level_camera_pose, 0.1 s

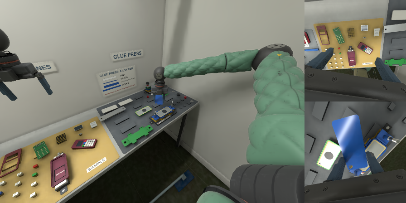R 52 441 623, 0 100 0, 100 0 -7, 55. L -510 229 367, 0 100 0, 92 0 38, 110. Base. Camera 551, 0 59 81, 100 0 0
R513610406500600500600500493055 L372557342500600500592500538110 B500500500

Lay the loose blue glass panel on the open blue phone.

R515608398500600500589500454052 L373557342500600500592500538110
